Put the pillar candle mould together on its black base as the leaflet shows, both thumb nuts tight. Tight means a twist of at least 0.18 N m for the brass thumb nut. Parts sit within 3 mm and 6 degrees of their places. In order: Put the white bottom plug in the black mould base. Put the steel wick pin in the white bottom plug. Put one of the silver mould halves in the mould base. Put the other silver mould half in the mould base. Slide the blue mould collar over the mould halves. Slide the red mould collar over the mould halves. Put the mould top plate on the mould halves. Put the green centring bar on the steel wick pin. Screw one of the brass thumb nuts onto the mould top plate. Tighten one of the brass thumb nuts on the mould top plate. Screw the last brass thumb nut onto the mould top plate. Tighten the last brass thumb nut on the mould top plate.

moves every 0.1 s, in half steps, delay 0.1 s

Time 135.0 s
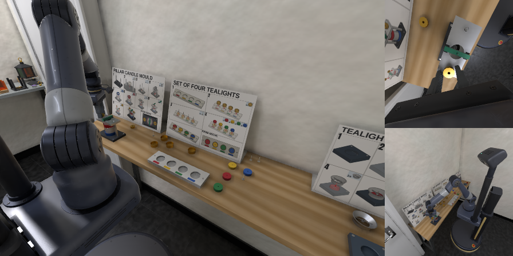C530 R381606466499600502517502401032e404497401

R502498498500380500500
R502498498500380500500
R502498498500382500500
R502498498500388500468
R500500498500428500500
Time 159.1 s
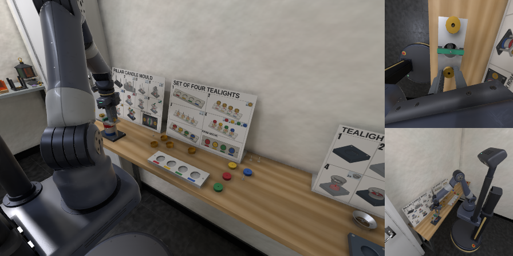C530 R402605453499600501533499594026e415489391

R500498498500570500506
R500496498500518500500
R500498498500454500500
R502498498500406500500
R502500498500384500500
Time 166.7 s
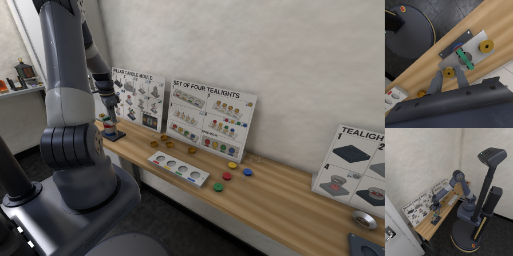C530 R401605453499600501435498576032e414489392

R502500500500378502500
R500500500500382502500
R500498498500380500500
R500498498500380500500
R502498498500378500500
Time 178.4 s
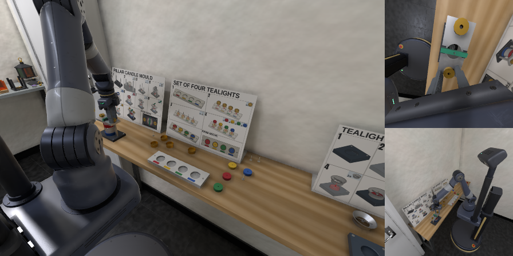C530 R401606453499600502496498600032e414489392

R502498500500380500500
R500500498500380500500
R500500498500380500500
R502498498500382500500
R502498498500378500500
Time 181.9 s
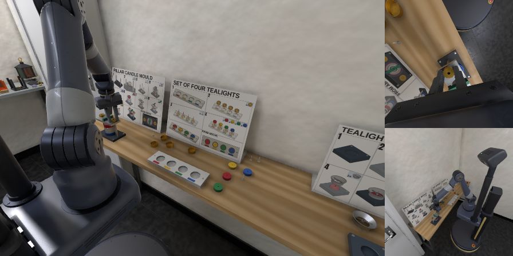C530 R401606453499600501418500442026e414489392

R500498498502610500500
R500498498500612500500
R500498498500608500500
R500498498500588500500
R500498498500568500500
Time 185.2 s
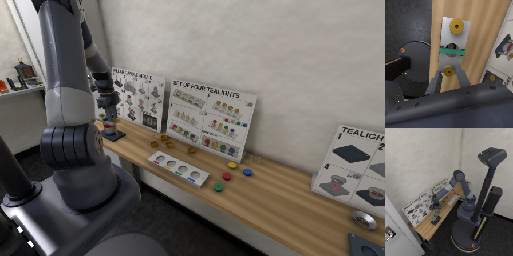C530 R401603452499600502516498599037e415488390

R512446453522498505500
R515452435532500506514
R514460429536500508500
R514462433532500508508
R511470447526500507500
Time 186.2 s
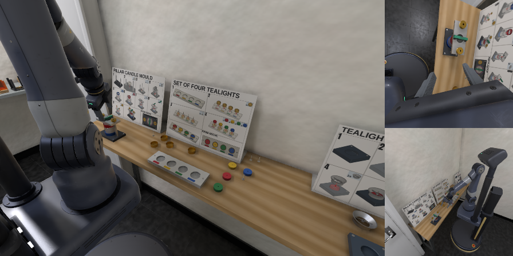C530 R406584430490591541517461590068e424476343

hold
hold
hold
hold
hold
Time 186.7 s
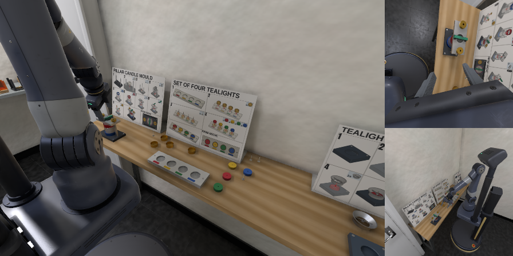C530 R406584430491591541517461590068e424476343

hold
R502500500
hold
hold
hold
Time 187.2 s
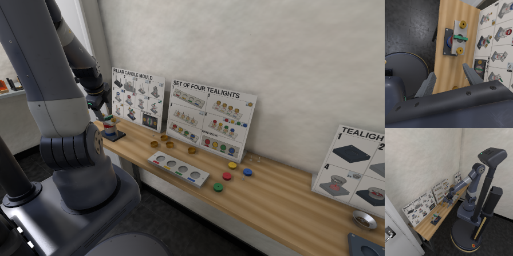C530 R406584430491591541517461590068e424476343

done
